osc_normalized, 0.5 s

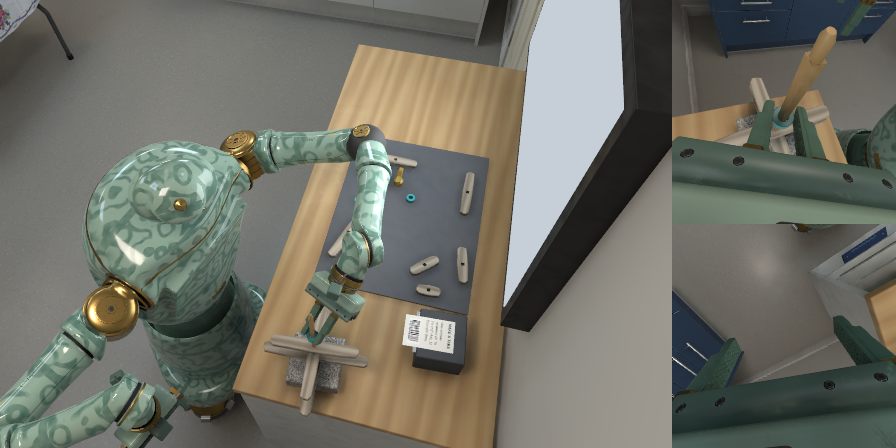R 338 -366 121, 0 0 -100, 9 100 0, 110. L 515 -68 192, -14 -75 -65, -98 18 0, 24. Base. Camera 770 -401 1239, -28 47 -84, 87 49 -1

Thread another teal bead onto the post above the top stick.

[0.000, 0.000, 0.000, 0.000, 0.000, 0.000, -1.00, 0.003, 0.000, -0.264, 0.000, 0.000, 0.000, 1.00, 0.000, 0.000, 0.000]
